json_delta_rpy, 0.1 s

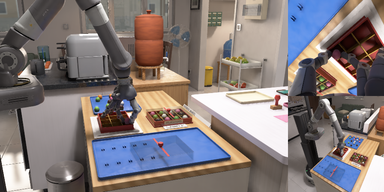R 520 -123 60, 4 -7 -100, -50 86 -8, 27, tips 0 -25 176, 30 125 157, 0 25 177, -30 125 157. Base. Camera -8 -1214 535, 47 83 -29, 87 -50 -1

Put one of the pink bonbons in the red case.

{"arm": {"grip": 0.19}}
